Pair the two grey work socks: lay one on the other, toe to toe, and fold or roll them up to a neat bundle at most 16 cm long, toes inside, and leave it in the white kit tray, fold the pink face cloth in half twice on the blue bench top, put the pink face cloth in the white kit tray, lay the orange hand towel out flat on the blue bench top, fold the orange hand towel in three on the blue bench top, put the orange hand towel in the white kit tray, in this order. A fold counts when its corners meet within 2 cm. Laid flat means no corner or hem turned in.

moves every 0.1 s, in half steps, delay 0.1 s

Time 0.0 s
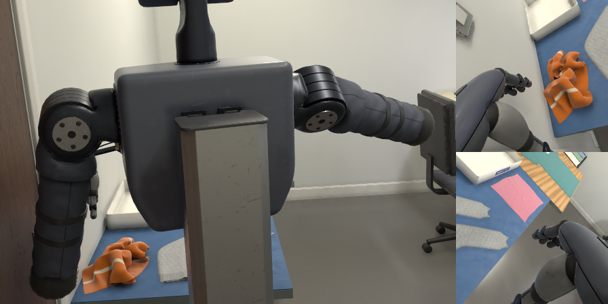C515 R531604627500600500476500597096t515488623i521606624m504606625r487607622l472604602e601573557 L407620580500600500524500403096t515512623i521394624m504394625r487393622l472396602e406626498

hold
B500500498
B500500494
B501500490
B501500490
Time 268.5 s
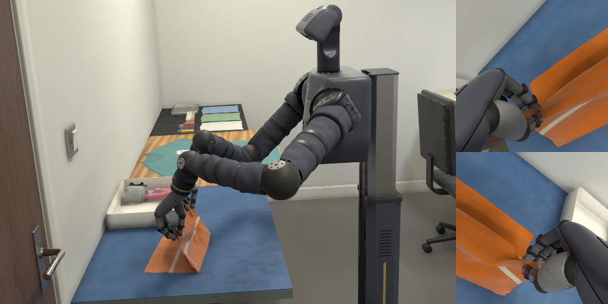C515 R455661675525597498404525511001t516541623i521557625m504557625r488553622l472555609e508633738 L449661620525597498596475489000t517460623i521445625m504445624r488449622l472447610e520605567

R442554508499502490500r500499500e483480490 L440554507497502489500
R453556505499500490500i499492497l500499500e491486481 L450554506497502489500
R460554505498502492500 L457552503498500492500
R469548505497502494500 L468548502499500495500
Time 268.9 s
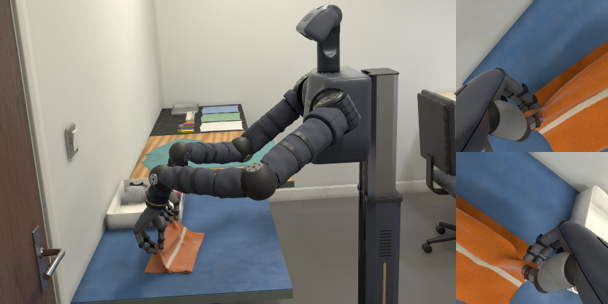C515 R443672677534594496407534512001t516541623i521556625m504557625r488552622l472554609e505629734 L436673622534594496593465487000t517460623i521445625m504445624r488449622l472447610e510609580

R480540502499500495500e494488487 L480540502499500495500
R492522502e493490496 L493522500
R498506499500500500500 Lm500503499
R503502499 L501500498
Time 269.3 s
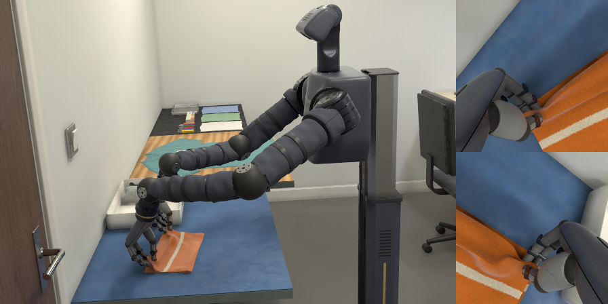C515 R439679677538593495408538512001t516541623i520557625m504557625r488552622l472554609e503627732 L433679622538592495592462487000t517460623i521445625m504445624r488449622l472447610e507611585

hold
Ri500491497
hold
hold
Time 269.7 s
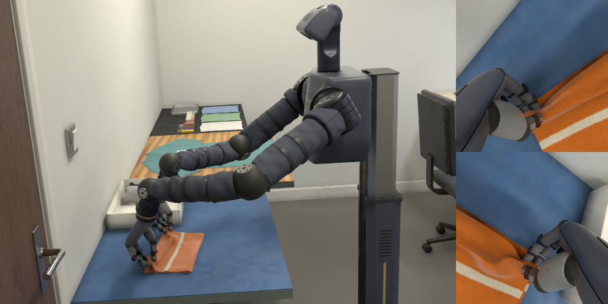C515 R440679677538593495408538512001t516541623i521556625m504557625r488552622l472554609e504627732 L433679622537593495592462488000t517460623i521445625m504445625r488449622l472447610e507611585

Rt501512495
hold
L502500501498500499500
hold
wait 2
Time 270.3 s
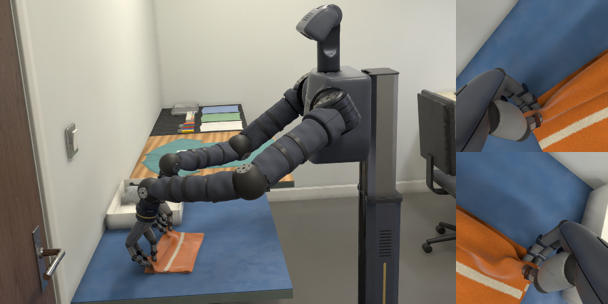C515 R440679677537593495408538512001t516541623i521556625m504557625r488552622l472554609e504627732 L433679622538592494592462488000t517460623i521445625m504445625r488449622l472447610e507611585

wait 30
Rt501511496i500492497m500496498 Lt500489496
Rt500503499i500499499m500502499r499506501l499506501 Lt499497499i500501499m500497500r499493500l499494500
Rt500489501i500509500m500510500r500511500l499513501 Lt499510501i500490501m500489501r500486501l500485500
Rt499482501i500515500m500513500r500516500l500518500 Lt499517501i500484500m500487500r500482501l500482500
Rt499481502i500515501m500512501r501511499l501514499 Lt499518502i500484501m500487501r501489499
Rt500489501i500508501r500510500l501507499 Li500491500m500493500r500491499l501492499
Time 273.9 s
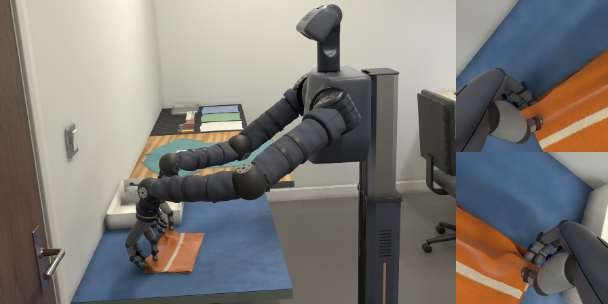C515 R440679677537593495408538512016t515533623i521563625m504565625r487562622l471565610e504627732 L433679622538592494592462488015t516467623i521437625m504436625r487437623l472434610e507611585

Rm500503500l501503499
Lt500501500
Ll500499500
Rl500501500
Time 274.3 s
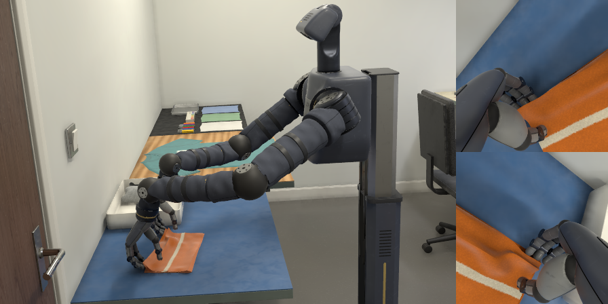C515 R440679677537593495408538512035t515522624i521571626m504572625r487571622l473574609e504627732 L433679622538592494592462488034t515478624i521428625m504429625r487428622l472426609e507611585

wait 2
R500488500500498507500t500495500i500505500m500505500r500506500l500506500 L500488500502502508500t500506500i500495500m500494500r500494500l500494500
R501476498502498517500t500492500i500509500m500509500r500509500l500507500 L500476500503502518500t500509500i500491500m500491500r500491500l501493500
R504466500503496527500t500492500 L503464499505504526500
R507456500503494534500l500504500 L506454501507504532500l500496500
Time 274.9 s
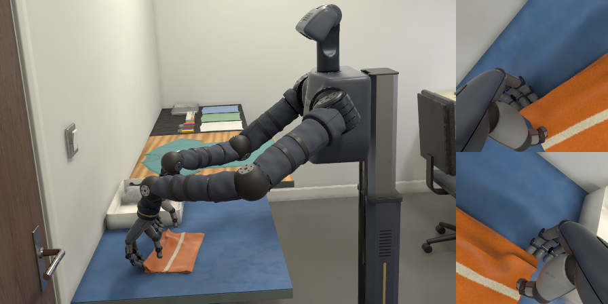C515 R439676677529596496405529511046t515517624i521577626m504578625r487578622l473580609e505629736 L432676622529596496595471486046t515484624i521422625m504422625r487422622l473420609e511611579

R517444498503494534500r500502500 L516442500508504535500e545484438
R528438496504496533500l500502500 L526436499506504534500e551478437
R534442494503498523500 L534440497505502524500l500499500
R533452496502500513500 L534452494504502514500
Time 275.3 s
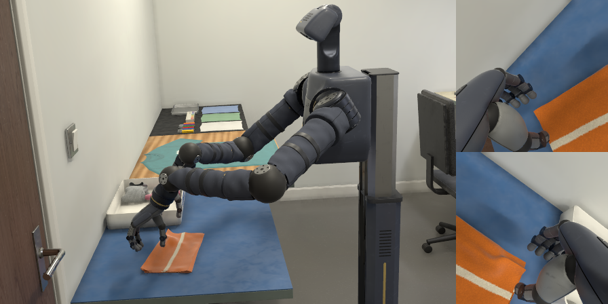C515 R443663676504600500400504508052t515513624i521580626m504581625r487581622l473582609e507632743 L436663622504600499598496482052t515487624i521420625m504420625r487419622l473418609e521607566

R519474499501500505500 L521474496
hold
R498500499
R498500499
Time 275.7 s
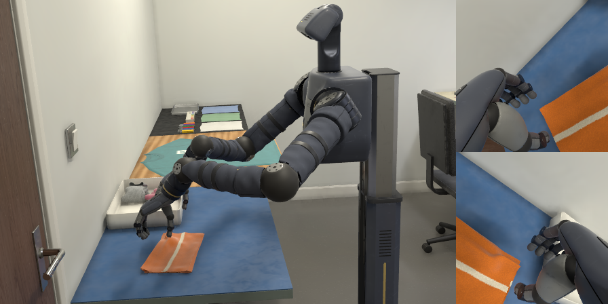C515 R446659676500600500400500508052t515513624i521580626m504581625r487581622l473583609e507632744 L439659622500600500598500482052t515487624i521420625m504420625r487419622l473417609e524606564

hold
hold
R504518493497496501500 L504516505502502501500
R506538485495490501500 L510538511504506500500
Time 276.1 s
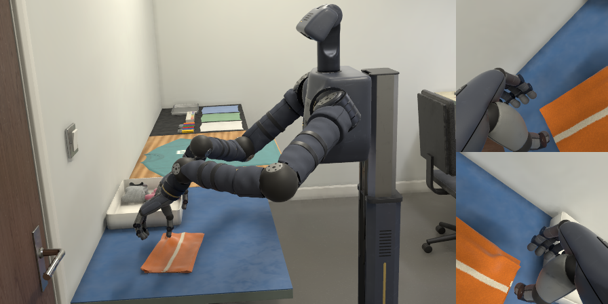C515 R446659676500600500400500507052t515513624i521580626m504581625r487581622l473583609e508633744 L439659622500600501598500481052t515487624i521420625m504420625r487419622l473417609e524606564

R509554480493486500500 L518556513505510499500
R512562475490484501500e520522509 L520564514507512500500
R512558479493488500500 L516558512507510500500
R508546486495492501500 L509546508505506499500
